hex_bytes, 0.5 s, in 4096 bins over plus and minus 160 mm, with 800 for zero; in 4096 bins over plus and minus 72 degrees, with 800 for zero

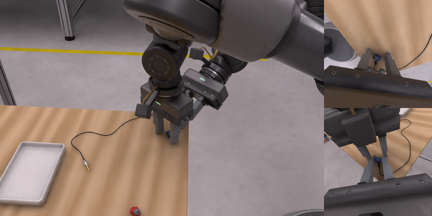R 38 506 569, -62 47 -63, -70 3 72, 22. L 11 522 540, 2 100 3, -72 0 70, 36. Camera 535, 0 64 77, 100 0 0

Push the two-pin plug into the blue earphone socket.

99D7E744C800800800CD58327FC517800800800AC2
